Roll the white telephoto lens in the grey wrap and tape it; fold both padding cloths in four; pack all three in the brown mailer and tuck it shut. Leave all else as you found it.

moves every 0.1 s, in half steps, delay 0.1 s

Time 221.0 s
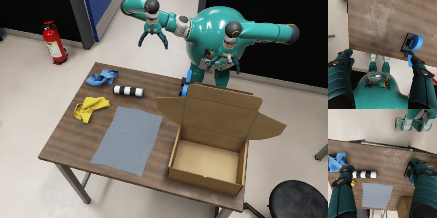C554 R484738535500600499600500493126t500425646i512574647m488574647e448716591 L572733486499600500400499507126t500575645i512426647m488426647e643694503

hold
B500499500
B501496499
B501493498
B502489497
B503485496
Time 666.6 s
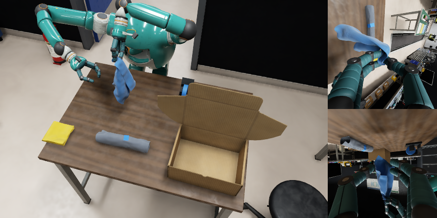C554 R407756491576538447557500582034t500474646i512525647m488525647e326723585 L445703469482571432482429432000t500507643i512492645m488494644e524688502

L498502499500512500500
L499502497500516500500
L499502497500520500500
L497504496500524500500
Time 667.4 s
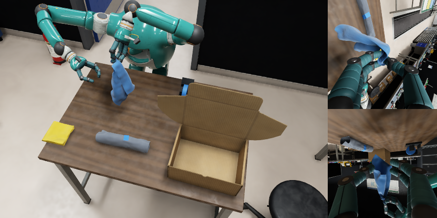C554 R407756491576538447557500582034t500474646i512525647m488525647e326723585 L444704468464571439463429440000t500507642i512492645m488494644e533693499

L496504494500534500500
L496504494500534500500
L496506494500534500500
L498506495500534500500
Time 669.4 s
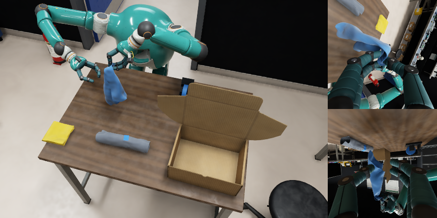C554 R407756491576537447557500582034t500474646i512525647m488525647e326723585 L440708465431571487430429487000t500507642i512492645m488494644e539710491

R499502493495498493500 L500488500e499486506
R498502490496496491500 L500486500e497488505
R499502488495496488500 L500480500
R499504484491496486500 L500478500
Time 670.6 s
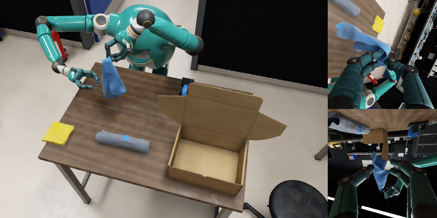C554 R406757481587503451549499587034t500474646i512525647m488525647e325734574 L440695465431571487430429487000t500507642i512492645m488494644e533703493

R499502479488496480500e504526466 L500480500
R501502480488496480500e508528463 L500480500
R504500479489496481500e508534468 L500484500
R506502480492496480500 L500484500
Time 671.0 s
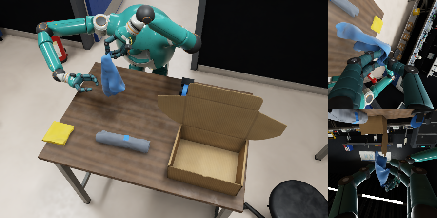C554 R406757476588484455545500589034t500474646i512525647m488525647e326740567 L440690465431571487430429487000t500507642i512492645m488494644e530701494

R508496480490496479500 L500480500
R511500479490496479500 L500486500
R513496480490496479500 L500486500
R515496480491496482500 L498486499
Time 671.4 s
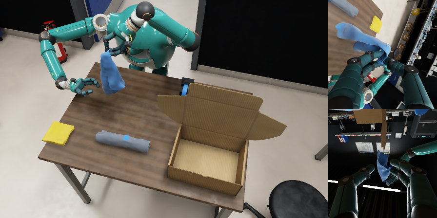C554 R408756472586468460542500591034t500474646i512525647m488525647e329749560 L440686465431571487430429487000t500507642i512492645m488494644e529699494

R514494482491496482500 L500486500
R513496484493496483500 L500490500
R512496486496498487500 L500494500
R508496488494498490500 L500494500
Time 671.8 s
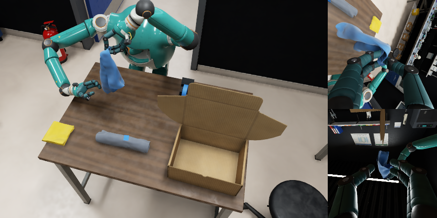C554 R410755468583456464540500592034t500474646i512525647m488525647e332757553 L440684465431571487430429487000t500507642i512492645m488494644e527697495

R506498492495498493500
R505498494498500495500 L500498500
R502500496499500497500 L500498500
hold
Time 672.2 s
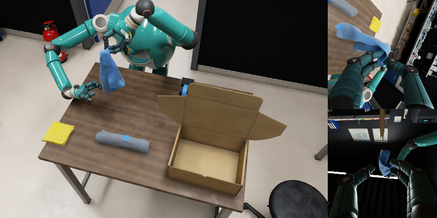C554 R412754466580450467539500592034t500474646i512525647m488525647e335760550 L440683465431571487430429487000t500507642i512492645m488494644e527697495

R500500500
hold
hold
R505496498
R511494497
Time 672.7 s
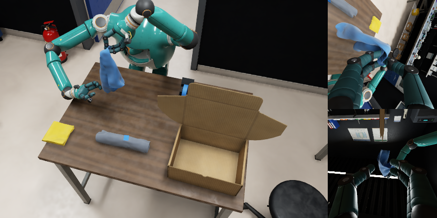C554 R412754466580450467538500592034t500474646i512525647m488525647e335761550 L440683465431571487430429487000t500507642i512492645m488494644e526696496

R517490493
R522486489500498500500
R527482487
R532480485500498500500e514490478
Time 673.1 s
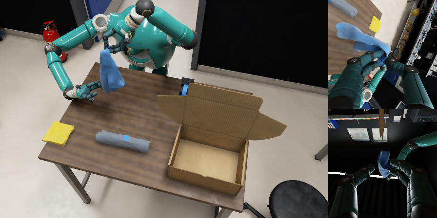C554 R415752465580450468538500593034t500474646i512525647m488525647e336761548 L440683465431571487430429487000t500507642i512492645m488494644e526696496

R535478484
R535478484500498500500
R530484486
R523484490500498500500
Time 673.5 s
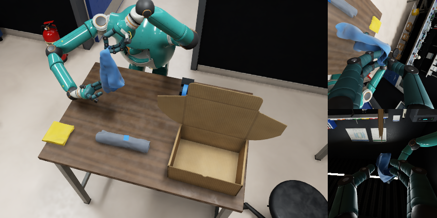C554 R423747461581450469536500593034t500474646i512525647m488525647e340759543 L440683465431571487430429487000t500507642i512492645m488494644e527696495

R518488491
R513490493
hold
hold
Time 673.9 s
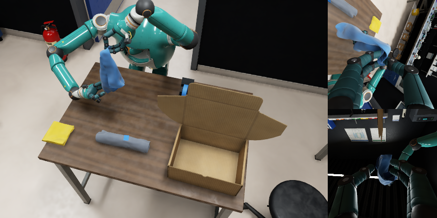C554 R427744460581450469536500593034t500474646i512525647m488525647e342759540 L440683465431571487430429487000t500507642i512492645m488494644e527696495

hold
R503500499t500503499i500498499m500498499
R505498498t500508498i500494499m500494499
R505496498t500503500i500498500m500499500
R505494498t500509498i500493499m500494499
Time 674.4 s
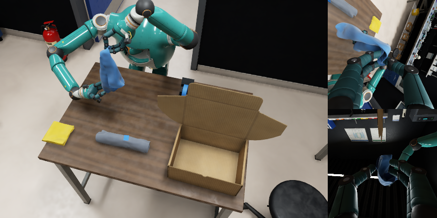C554 R428744459581450469536500593027t500478645i512522646m488522646e342759540 L440683465431571487430429487000t500507642i512492645m488494644e527696495

R505496498t500501501i500498501m500499501
R504496497t500506498i500495499m500495499
R502498496t500513495i500489496m500489497
Rt500498501i500501500m500500501
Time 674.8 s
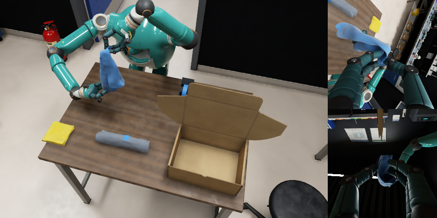C554 R429743459581450469536500593019t500483644i512518646m488518646e343759539 L440683465431571487430429487000t500507642i512492645m488494644e527696495

Ri500503501
hold
hold
Rm500501500
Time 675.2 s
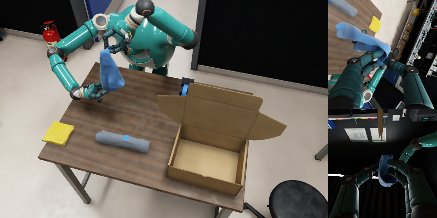C554 R429743459581450469536500593021t500480645i512519646m488519647e343759539 L440683465431571487430429487000t500507642i512492645m488494644e527696495

hold
hold
Rt500504500i500497501m500495500
Rt500505500i500496500
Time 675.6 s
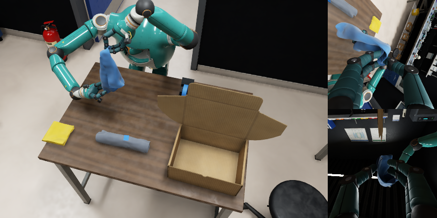C554 R429743459581450469536500593022t500480645i512519646m488519647e343759539 L440683465431571487430429487000t500507642i512492645m488494644e527696495

Rt500505500i500495500m500494500
Rt500505500i500495500m500494500
Rt500505500i500495500m500494500
Rt500505500i500495500m500494500
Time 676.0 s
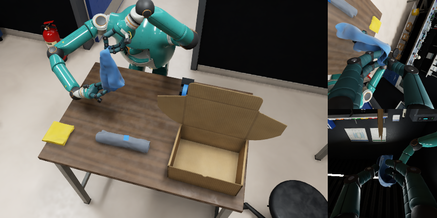C554 R429743459581450469536500593010t500486645i512514647m488512647e343759539 L440683465431571487430429487000t500507642i512492645m488494644e527696495

Rt500505500i500495500m500494500
Rt500505500i500495500m500494500
Rt500505500i500495500m500494500
Rt500505500i500495500m500494500
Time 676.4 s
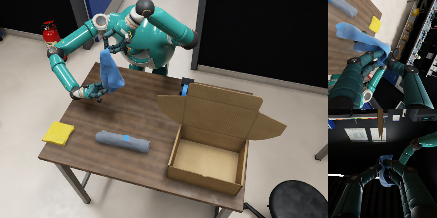C554 R429743459581450469536500593000t500491646i512509647m488506647e343759539 L440683465431571487430429487000t500507642i512492645m488494644e527696495

Rt500506500i500494500m500494499
Rt500502499i500493499
Rt500505498i500496498
Rt500515493i500488494m500486494
Rt500525487i500482491m500479490
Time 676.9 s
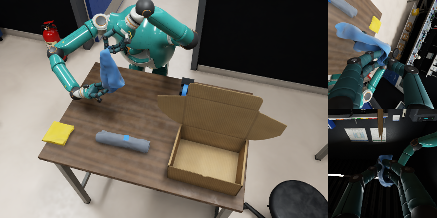C554 R429743459581450469536500593000t500490647i512507649m488506649e343759539 L440683465431571487430429487000t500507642i512492645m488494644e527696495

Rt500531481i500476487m500474485
Rt500529482i500478488
Rm500475486
hold
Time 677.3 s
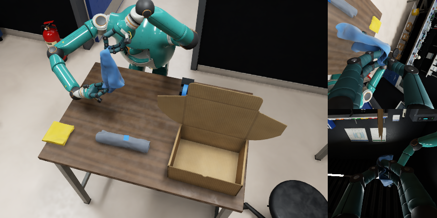C554 R429743459581450469536500593000t500494646i512504647m488505648e343759539 L440683465431571487430429487000t500507642i512492645m488494644e527696495

hold
hold
hold
hold
R496498503503500504500 L502502501
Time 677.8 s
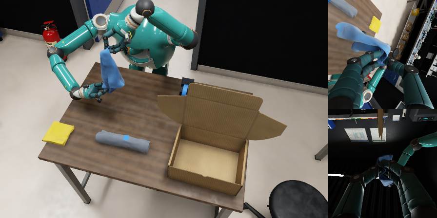C554 R429743459581450469536500593000t500494646i512504647m488505648e343759539 L440683465431571487430429487000t500507642i512492645m488494644e527696495

R491496504504500506500 L504506500502498501500
R486492506503500511500 L506508501
R482490509506500514500 L508512502504496500500
R477486510509500518500 L512514504504496500500
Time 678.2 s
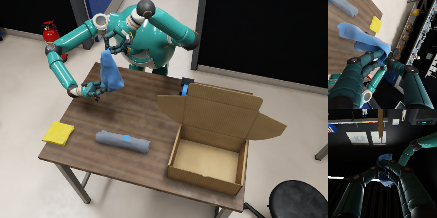C554 R426742460584455468536500593000t500494646i512504647m488505648e341756541 L441684465430571487431429486000t500507642i512492645m488494644e528697495

R471484512509500522500 L514518503506494501500
R469480513510502528500 L516520504506494501500
R468478515513502531500 L518522505508494502500
R468476515513502531500 L517524506508494502500
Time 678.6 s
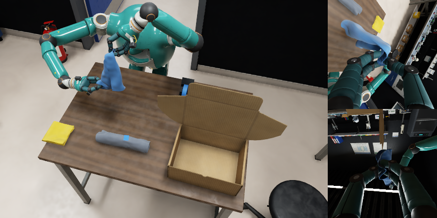C554 R420739462590474464537500593000t500494646i512504646m488505648e335744547 L444688466430571487432430479000t500507642i512492645m488494644e533700495

R468478515513500531500 L518526505509492500500
R470478514513500531500 L516524504509492500500
R472476515513502531500 L515524506508494502500
R475476514513502531500 L515524506506494501500
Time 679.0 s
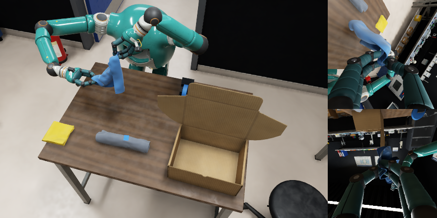C554 R414734465592498462538499593000t500494646i512503646m488505648e332729555 L448694467430571488434430471000t500507642i512492645m488494644e539703494

R477476513513502531500e508440524 L513524505506492501500
R480476512514502530500e511446519 L513524505509492500500
R485476512514502530500e513450514 L513526505509494500500
R487476511513502531500e515452510 L511524505508494502500
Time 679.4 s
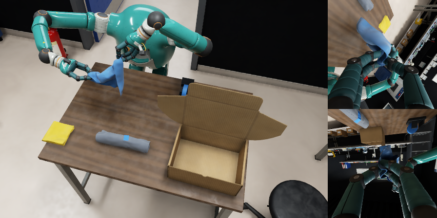C554 R409730468589523461540499592000t500494646i512503646m488505648e333717561 L451699468431571488437432464000t500507642i512492645m488494644e544706494

R492476512513502531500e519452507 L509524505508492502500
R495476511513502531500 L509524505508492502500
R499478511510502532500 L509526505508492502500
R502476510503504533500e515470501 L508524506508492502500
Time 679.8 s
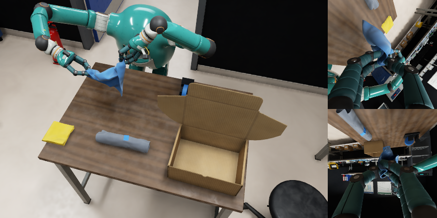C554 R407725471581546463541500591000t500494646i512502646m488505648e337707563 L453705469430571489440433456000t500507642i512492645m488494644e549709495

R503476511499504533500e510480503 L506524505508492502500
R503476513494506533500e512480504 L506526505510492503500
R505478512494506533500e514478503 L506526505510492503500e520508508
R505476512494506533500e514478498 L508524506510492503500
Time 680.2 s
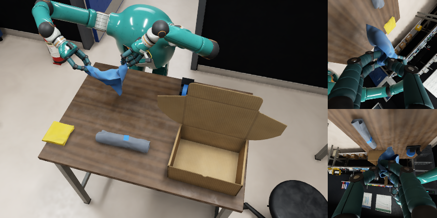C554 R407720473566563459544513589000t500494646i512502646m488505648e340701564 L454710471429570489444435448000t500507642i512492645m488494644e553712496

R506474510494504533500e516478495 L505522507510492503500
R506478510495504531500e519478494 L504526505510492503500
R506478510495506531500i500482490e520478492 L504528505510492503500
R508476511494506533500e522478489 L506526505510492503500
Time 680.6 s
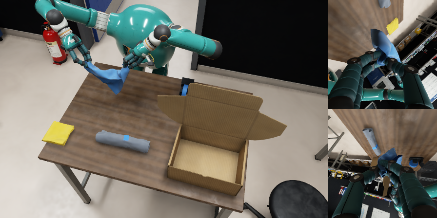C554 R408716475550574455543525587000t500494646i512502645m488505648e344696563 L455715472429569489448438441000t500507642i512492645m488494644e557713498

R509476509494506533500e525478486 L506524505508492502500
R511478510494506533500e527478482 L504526506510492503500
R511476510494506533500e529478483 L504526506510492503500
R512476508494506533500e532478481 L504524506510492503500
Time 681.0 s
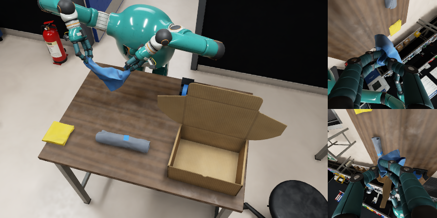C554 R409710477526582449538540583000t500495646i512502645m488505649e349692560 L456721473428568490454441433000t500507642i512492645m488494644e561715499

R514476507494504533500e533480479 L504524506510492503500
R514478507494504529500e532484478 L504522506508494502500
R514482507496504525500e529488479 L503520504506494501500
R511486505496504521500e526490480 L501518503506494501500
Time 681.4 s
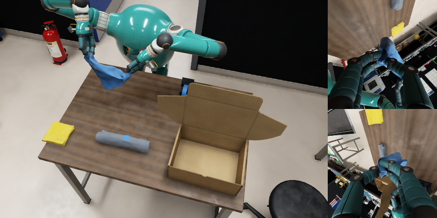C554 R411706479505583444531552580000t500495646i512502645m488505649e356687556 L457726474427568490459445427000t500507642i512492645m488494644e564717501

R509488505495504518500e522490484 L501514503505496503500
R507492504497502514500e518494487 L501510503504498502500
R508494502500500509500e514496489 L501508503502498501500
R503498499500500504500e508500493
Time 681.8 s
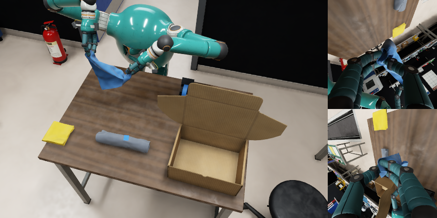C554 R413703480494582442526557578000t500495645i512501645m488505649e360686552 L457729475426567491462447424000t500507642i512492645m488494644e566718502

R500498500
hold
hold
hold
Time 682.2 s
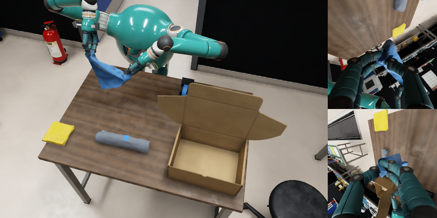C554 R413703480493581442525557578000t500495645i512501645m488505649e361686551 L457729475426567490462447424000t500507642i512492645m488494644e566719502

hold
hold
hold
hold
